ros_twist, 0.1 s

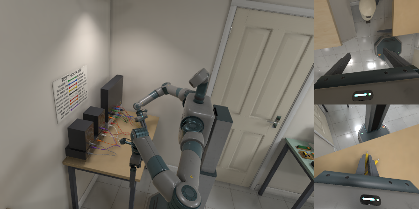R 417 -374 828, -49 27 -83, 49 87 -1, 11. L 333 420 1116, 0 0 -100, 0 -100 0, 128. Base. Camera 209 1126 1918, 8 -88 -46, -98 -16 13

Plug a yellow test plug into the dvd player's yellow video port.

right_twist: {linear: {x: 0.031, y: -0.013, z: 0.150}, angular: {x: -0.02, y: 0.01, z: -0.67}}
right_gripper: {position: 0.000}
left_twist: {linear: {x: 0.000, y: 0.000, z: 0.000}, angular: {x: 0.00, y: 0.00, z: 0.00}}
left_gripper: {position: 0.128}
cmd_vel: {linear: {x: 0.000, y: 0.000}, angular: {z: 0.00}}
